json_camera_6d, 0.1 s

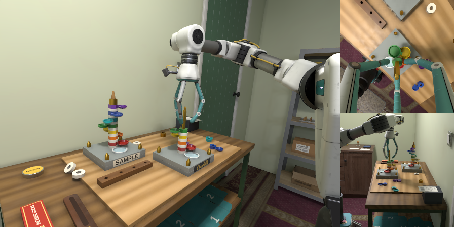R 54 23 650, -6 98 18, 43 -13 89, 42, tips 0 -28 199, 24 13 199, -23 13 199. Base. Camera 310, 7 -98 -18
{"arm": {"position": [0.054, 0.023, 0.650], "rotation": [-0.899, -0.134, 0.416, 0.432, -0.133, 0.892], "gripper": 0.042, "thumb": [0.000, -0.028, 0.199], "index": [0.024, 0.013, 0.199], "middle": [-0.023, 0.013, 0.199]}, "base": [0.000, 0.000, 0.000]}

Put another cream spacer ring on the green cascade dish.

{"arm": {"position": [0.058, -0.031, 0.639], "rotation": [-0.917, -0.127, 0.377, 0.393, -0.137, 0.909], "gripper": 0.045, "thumb": [0.000, -0.029, 0.199], "index": [0.026, 0.014, 0.199], "middle": [-0.024, 0.014, 0.199]}, "base": [0.000, 0.000, 0.000]}
